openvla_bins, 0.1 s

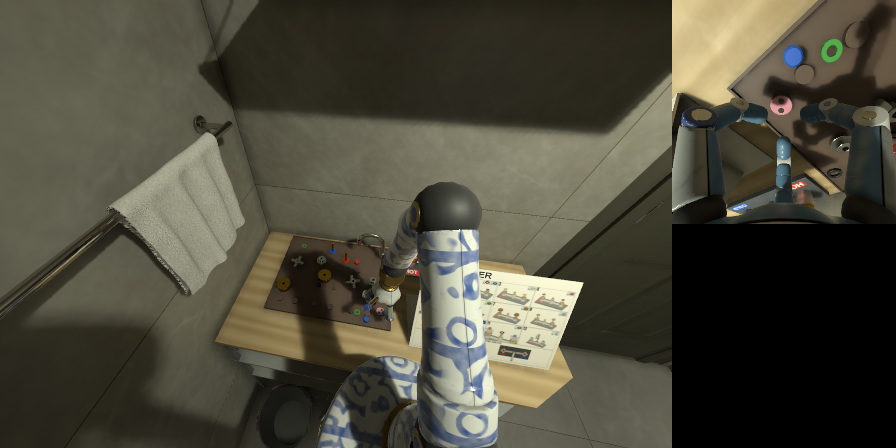R 161 291 830, -1 71 70, -20 -69 69, 40, tips 0 -28 132, 24 14 132, -24 14 133. Base. Camera 834, 0 -71 -71

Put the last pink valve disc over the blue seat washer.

128 129 128 128 128 128 73 128 128 128 128 128 128 128 128 128 128 128 128
